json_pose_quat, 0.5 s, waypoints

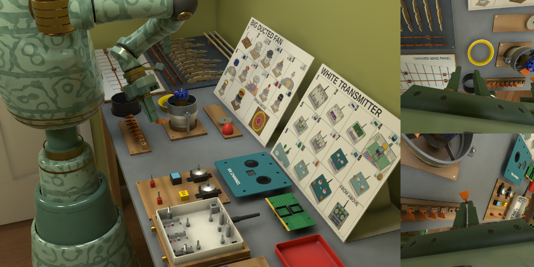R 270 -140 96, 22 -46 -86, 48 -72 51, 5. L 392 151 196, 0 -1 -100, -24 -97 1, 28. Base. Camera 1 -1579 859, 24 84 -49, 95 -29 -3
{"right": {"position": [0.270, -0.140, 0.096], "rotation": [0.263, 0.925, 0.269, 0.044], "gripper": 0.005}, "left": {"position": [0.392, 0.151, 0.196], "rotation": [0.003, 0.993, -0.119, 0.002], "gripper": 0.028}, "base": [0.000, 0.000, 0.000]}

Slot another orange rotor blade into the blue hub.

{"right": {"position": [0.270, -0.145, 0.147], "rotation": [0.263, 0.956, 0.131, 0.005], "gripper": 0.006}, "left": {"position": [0.392, 0.150, 0.196]}}
